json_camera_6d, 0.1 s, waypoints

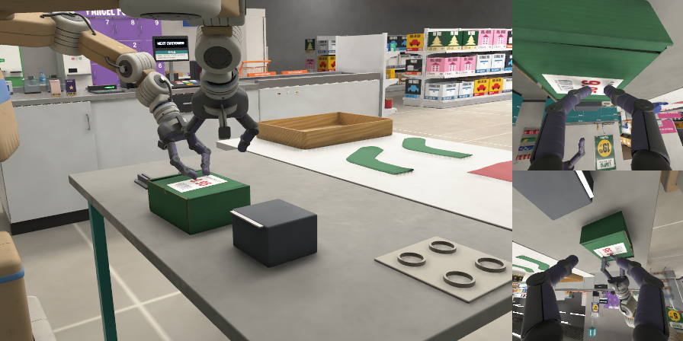R -64 -44 863, -5 59 81, -99 5 -9, 59, tips 0 -38 146, 0 38 147. L -132 2 1082, 49 84 -24, 70 -21 68, 18, tips 0 17 146, 0 -17 147. Base. Camera 358, -3 -97 -24
{"right": {"position": [-0.064, -0.044, 0.863], "rotation": [0.094, 0.806, -0.585, -0.995, 0.050, -0.092], "gripper": 0.059, "thumb": [0.000, -0.038, 0.146], "index": [0.000, 0.038, 0.147]}, "left": {"position": [-0.132, 0.002, 1.082], "rotation": [-0.520, 0.508, 0.687, 0.697, -0.212, 0.685], "gripper": 0.018, "thumb": [0.000, 0.017, 0.146], "index": [0.000, -0.017, 0.147]}, "base": [0.000, 0.000, 0.000]}

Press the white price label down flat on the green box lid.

{"right": {"position": [-0.064, -0.044, 0.862], "rotation": [0.098, 0.805, -0.585, -0.994, 0.053, -0.093], "gripper": 0.059, "thumb": [0.000, -0.038, 0.146], "index": [0.000, 0.038, 0.147]}, "left": {"position": [-0.132, 0.010, 1.083], "rotation": [-0.530, 0.507, 0.679, 0.696, -0.198, 0.691], "gripper": 0.018, "thumb": [0.000, 0.018, 0.146], "index": [0.000, -0.017, 0.147]}, "base": [-0.001, 0.000, -0.001]}
